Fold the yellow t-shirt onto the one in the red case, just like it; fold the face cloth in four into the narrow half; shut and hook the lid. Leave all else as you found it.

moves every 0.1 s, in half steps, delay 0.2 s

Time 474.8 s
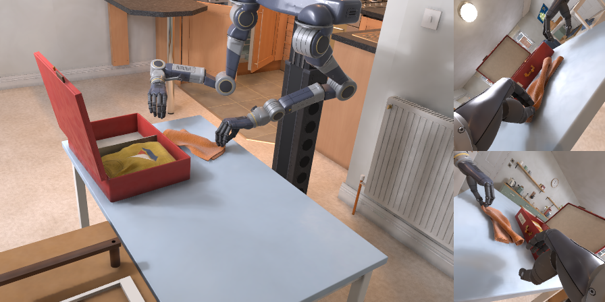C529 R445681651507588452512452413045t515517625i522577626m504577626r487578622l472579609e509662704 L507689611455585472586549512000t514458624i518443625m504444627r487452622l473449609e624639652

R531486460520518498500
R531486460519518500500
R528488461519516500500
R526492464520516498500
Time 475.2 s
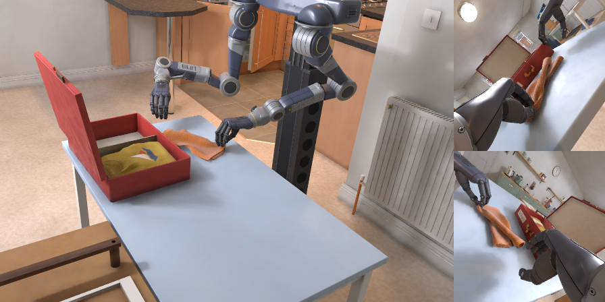C529 R451679643503593465500465407045t515517625i522577626m504577626r487578622l472579609e516663705 L507689611455585472586549512000t514458624i518443625m504444627r487452622l473449609e624639652

R524494468519518500500
R524494468519518500500
R523496469516514500500
R521500468512512500500
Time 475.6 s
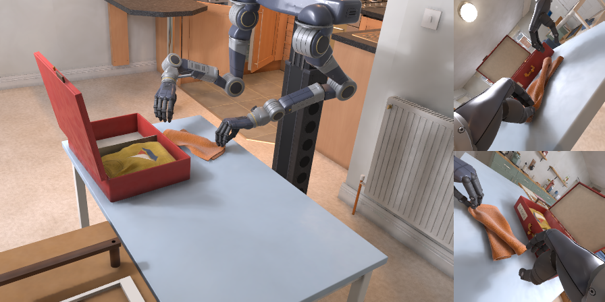C529 R456678636500598479487479403045t515517625i522577626m504577626r487578622l472579609e518664705 L507689611455585472586549512000t514458624i518443625m504444627r487452622l473449609e624639652

R520502470513512498500
R522502471513512498500
R521504473512512500500
R519506476512510500500
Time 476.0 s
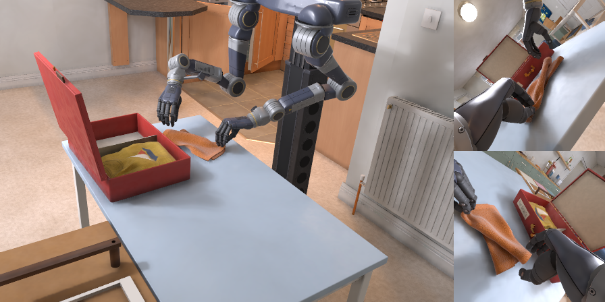C529 R461678629500599489478489403045t515517625i522577626m504577626r487578622l472579609e517663704 L507689611455585472586549512000t514458624i518443625m504444627r487452622l473449609e624639652

R514506480514510499500
R510508487513510498500
R507508492507506500500
R505510496
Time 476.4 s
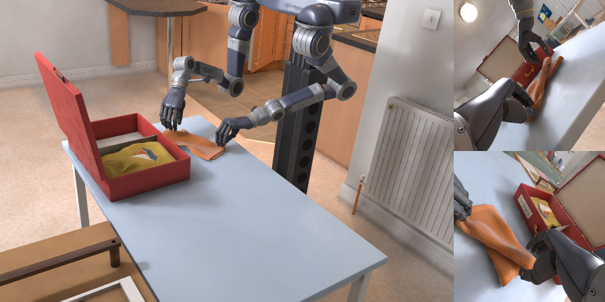C529 R463680625500600498471498404045t515517625i522577626m504577626r487578622l472579609e515663702 L507689611455585472586549512000t514458624i518443625m504444627r487452622l473449609e624639652

R504512498
R503514499
R503516499
R503518499
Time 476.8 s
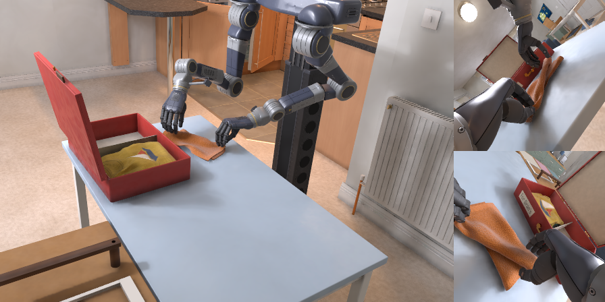C529 R464683624500600500470500405045t515517625i522577626m504577626r487578622l472579609e515663703 L507689611455585472586549512000t514458624i518443625m504444627r487452622l473449609e624639652

R503520499
R502520501
R502512501
hold
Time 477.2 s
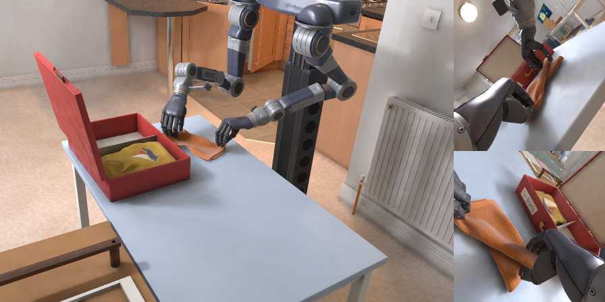C529 R464687624500600500470500405045t515517625i522577626m504577626r487578622l472579609e517663704 L507689611455585472586549512000t514458624i518443625m504444627r487452622l473449609e624639652

hold
Rt500505500i499495500m500495500r500495500l500497500
Rt500506500i499494500l500496500
Ri500494500m500495500r500494500l500496500
Rt500505500i500494500m500494500r500494500l500496500
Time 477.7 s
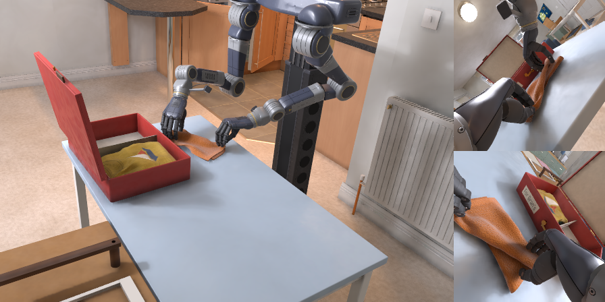C529 R464688624500600500470500405040t515519625i521575626m504574626r487575622l472577609e517663704 L507689611455585472586549512000t514458624i518443625m504444627r487452622l473449609e624639652

Rt500505500i500494500r500494500l500495500
Rt500505500i500494500m500494500r500494500l500495500
Rt500505500i500493500m500494500r500494500l500495500
Rt500506500i500494500m500494500r500494500l500495500
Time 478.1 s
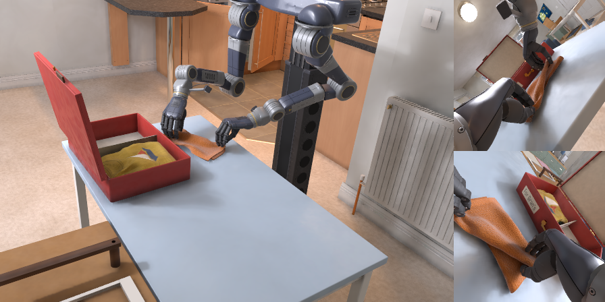C529 R464688624500600500470500405025t515526625i521566626m504567626r487567622l472571609e517663704 L507689611455585472586549512000t514458624i518443625m504444627r487452622l473449609e624639652

Rt500505500i500493500m500494500r500494500l500495500
Rt500506500i500493500m500494500r500494499l500494500
Rt500506500i500493500m500494500r500494499l500494500
Rt500506499i500493499m500494499r500494500l500494500
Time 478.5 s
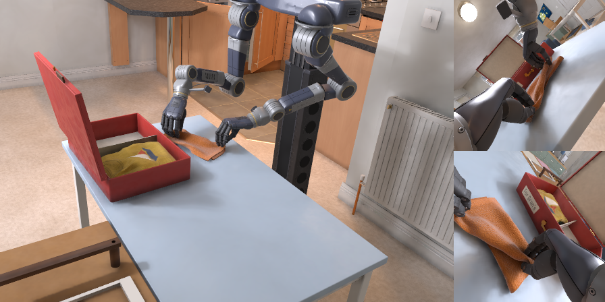C529 R464688624500600500470500405013t515532625i521559626m504560626r487561622l472566609e517663704 L507689611455585472586549512000t514458624i518443625m504444627r487452622l473449609e624639652

Rt500507500i500492499m500494500r500495500l500494500
Rt500507499i500492498m500494499r500495500l500494500
Rt500503499m500494500r500494500l500494500
Ri500496499m500493499r500495500l500494500
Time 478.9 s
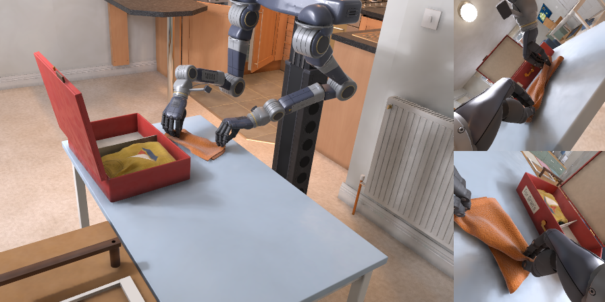C529 R464688624500600500470500405005t515534626i521554627m504554626r487554622l472558610e517663704 L507689611455585472586549512000t514458624i518443625m504444627r487452622l473449609e624639652

Rt501515496i499493498m501497498r500496500l500494500
Rt503529490i498487495m501495496
Rt505540482i497481491m501492494
Rt505541480i498479490
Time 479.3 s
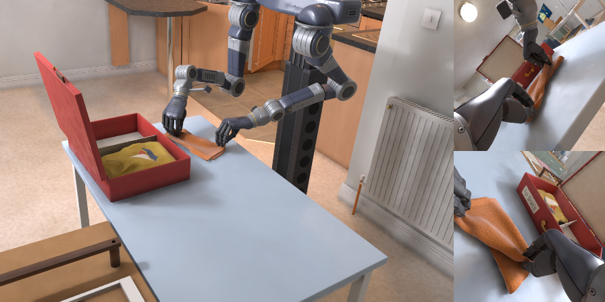C529 R464688624500600500470500405003t515534626i521552626m504551626r487548622l472551610e517663704 L507689611455585472586549512000t514458624i518443625m504444627r487452622l473449609e624639652

hold
hold
Rt506540480i498478490m502488494
hold
hold
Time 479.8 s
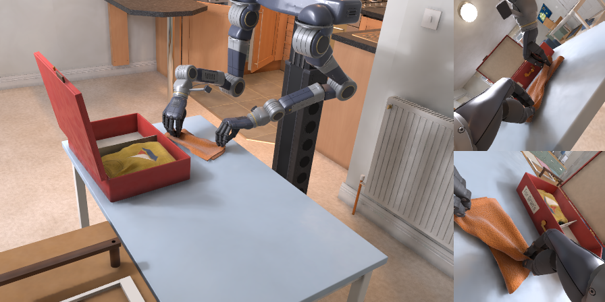C529 R464688624500600500470500405001t514537625i521553626m503553626r487547622l472549610e517663704 L507689611455585472586549512000t514458624i518443625m504444627r487452622l473449609e624639652

Ri498477489
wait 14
R503488502
R505478503499502502500
R508476507499504502500
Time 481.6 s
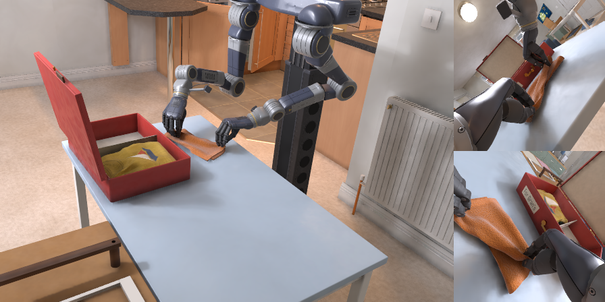C529 R464687624500600500470500405001t515537625i521553626m505553626r487547622l472549610e517663704 L507689611455585472586549512000t514458624i518443625m504444627r487452622l473449609e624639652

R511478509499506502500
R514480511499506502500
R518482513497506501500 L503500499500498500500
R520482514497508501500 L504498500
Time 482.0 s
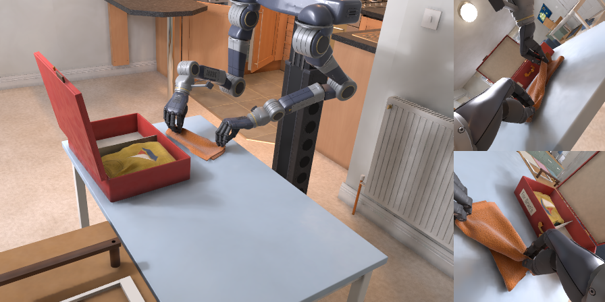C529 R466682625499600499466499406001t515537625i521553626m505553626r487547622l472549610e518664705 L507689611455585472586549512000t514458624i518443625m504444627r487452622l473449609e624639652

R521484515498508503500 L504498500500498500500
R523486516498508503500 L504498500500496500500
R523486516498510503500 L504498500
R522488518498510503500 L506496501499496502500
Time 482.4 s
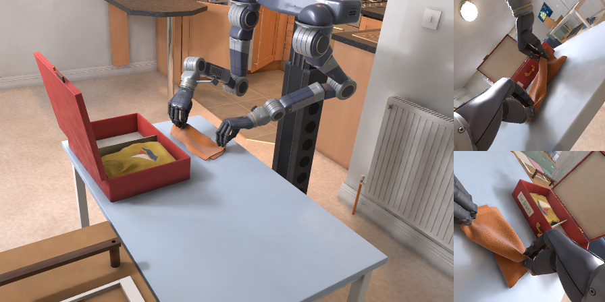C529 R470679628497600498461496408001t514537625i521553626m505553626r487547622l472549610e523664708 L508689610456585471586549514000t514458624i518444625m504444627r487452622l473449609e623638654

R522490518498510503500 L507496500499494502500
R521492515498510503500 L508498498500494500500
R520492514499508502500 L508498498500494500500
R520494514497508501500 L507498500500494500500
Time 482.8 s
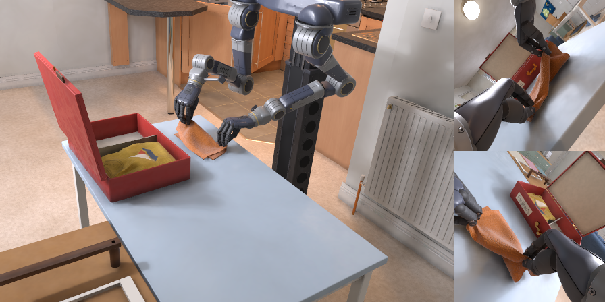C529 R475677632494600496454494411001t514537625i521553626m505554626r487547622l472549610e529663713 L509688610457585469585550517000t514458624i518444625m504444627r487452622l473449609e623636657

R518494513496508502500 L507496500500494500500
R514496511499506502500 L507498500500494500500
R511496509499504502500 L507498500500496500500
R509498505499504502500
